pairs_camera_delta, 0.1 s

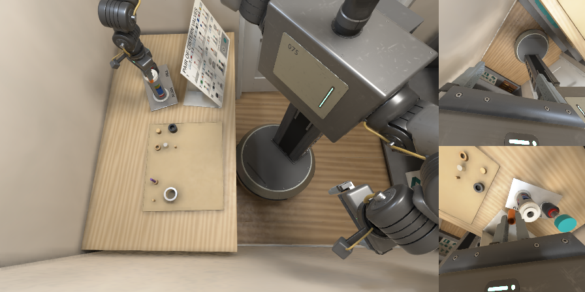R -286 -285 961, 5 34 94, -75 -61 26, 16. L 292 157 538, 13 26 96, -42 -86 29, 110. Base. Camera 1045, -5 -33 -94

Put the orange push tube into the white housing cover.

R: position x=-14 y=-40 z=+13 rotation rx=+0.4 ry=+0.0 rz=+0.0 grip=-8 | L: position x=+0 y=+0 z=+0 rotation rx=+0.0 ry=+0.0 rz=+0.0 | base forward=+0 left=+0 turn_left=+0.0
